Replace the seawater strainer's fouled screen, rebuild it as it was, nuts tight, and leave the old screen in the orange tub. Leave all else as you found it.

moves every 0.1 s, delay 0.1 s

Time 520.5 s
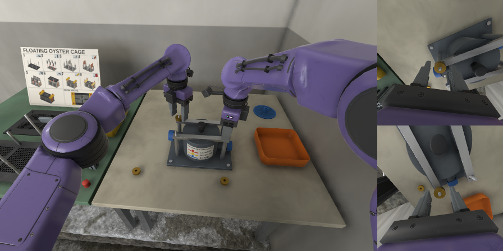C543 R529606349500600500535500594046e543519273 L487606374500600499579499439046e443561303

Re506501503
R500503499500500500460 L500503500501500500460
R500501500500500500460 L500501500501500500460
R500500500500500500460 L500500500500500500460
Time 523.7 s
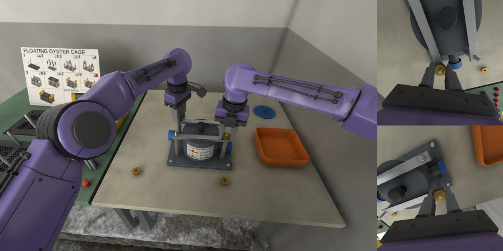C543 R529608349500600500600500493027e590550291 L487608374500600500464500407027e452549298

R500500500500444499500 L500500501500444500500
L499500501500468500500
R500500500500488500500
hold
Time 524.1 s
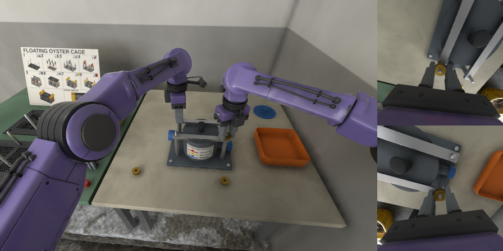C543 R529607349500600500592500540027e591554292 L487608374500600500511500401027e453548297

hold
hold
hold
R500500500500507500513 L500500501500508500513
R500500500500518500500 L500500501500519500500e495503503
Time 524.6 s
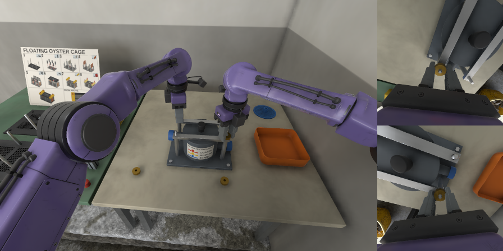C543 R529607349500600500591500541032e591554292 L487608374500600500512500401028e453548297

R500500500500539500500e497490498 L500500500500540500500
R499499500500558500500 L500500500500558500500
R500500500500572500500 L500500499500572500500
R500499500500578500500e491476493 L500500500500578500500
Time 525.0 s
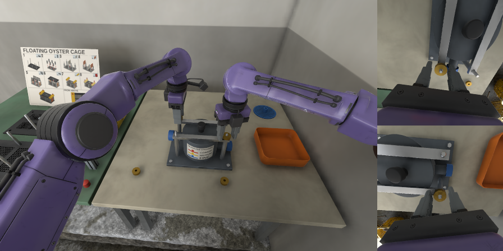C543 R529608349500600500600500498040e590550291 L487608374500600500469500405040e451550298

R500500500500580500500 L500499500500580500500
R500500500500580500500 L500500500500580500500
R500499500500580500500e487476492 L500500499500580500500
R500499500500581500500 L500500499500581500500
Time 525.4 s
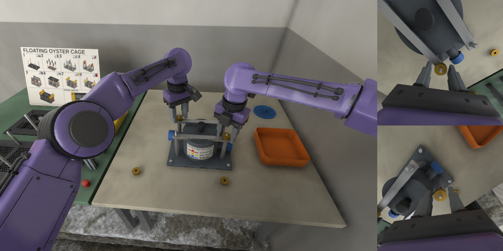C543 R529608349500600500563500422040e586542288 L487608374500600500407500463040e449551299

R500499500500581500500 L500499499500581500500
R500500500500581500500e482476490 L500500500500581500500e491507504
R500500500500580500500 L500500500500581499500
R500500500500580500500 L500500500500581499500
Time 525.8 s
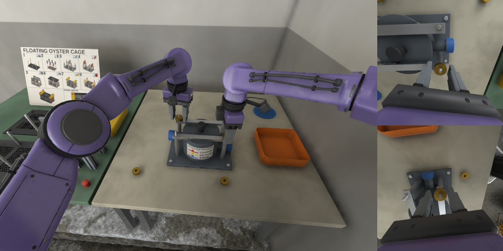C543 R529608349500600500478501402040e580534286 L487608374500600500413500550040e447553300

R501499500500580500500e476478489 L500500500500580500500
R501499500500581500500 L500500500501580500500
R501499500500581500500 L501499500501580500500
R500499500500581500500 L501499500501581500500
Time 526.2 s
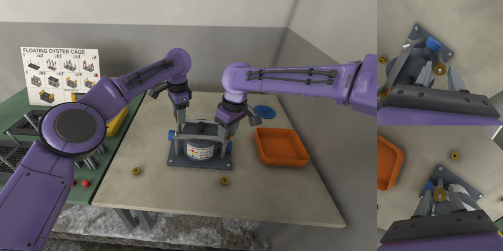C543 R529608349500600500410500456040e572527282 L487608374500600500484500599040e445555301

R500499500500580500500e469483489 L500500500500581500500e494510503
R500499500500580500500 L500500500500581500500
R500500500500580500500 L500500500500581500500
R500500500500581500500 L500500500501580500500
